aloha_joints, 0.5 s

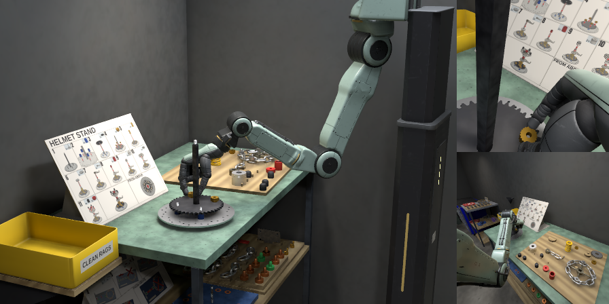R joints -49 17 107 -7 -81 39, 485 473 65, -6 35 -94, 97 25 3, 10, tips 19 36 148, 21 76 150, 8 54 77, -14 51 68. Torso joints 627. Camera -607 2163 763, 48 -84 -27, -87 -49 0
[-0.849, 0.293, 1.859, -0.124, -1.406, 0.688, 0.08, 0.019, 0.036, 0.148, 0.021, 0.076, 0.150, 0.008, 0.054, 0.077, -0.014, 0.051, 0.068, 0.627]

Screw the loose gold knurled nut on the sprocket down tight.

[-1.036, 0.355, 1.764, -0.590, -1.602, 1.292, 0.00, 0.021, 0.046, 0.145, 0.023, 0.065, 0.147, 0.008, 0.054, 0.076, -0.014, 0.052, 0.067, 0.627]
